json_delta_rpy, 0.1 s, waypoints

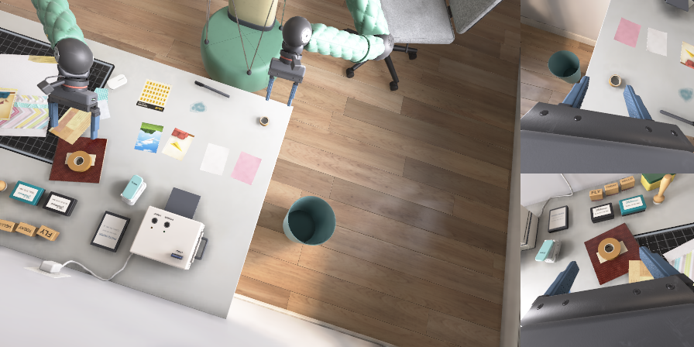R 1020 -222 857, 73 1 -68, 2 -100 0, 110. L 702 322 834, 69 5 -72, 7 -100 1, 63. Camera 1233 336 1730, -29 0 -96, -30 95 9

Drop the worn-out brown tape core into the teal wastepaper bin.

{"right": {"position": {"x": -0.3, "y": -0.9, "z": -0.1}, "rotation": {"roll": 0.0, "pitch": -0.2, "yaw": 0.0}}, "left": {"position": {"x": 17.3, "y": -21.4, "z": -25.0}, "rotation": {"roll": 0.4, "pitch": 0.8, "yaw": 0.3}}}
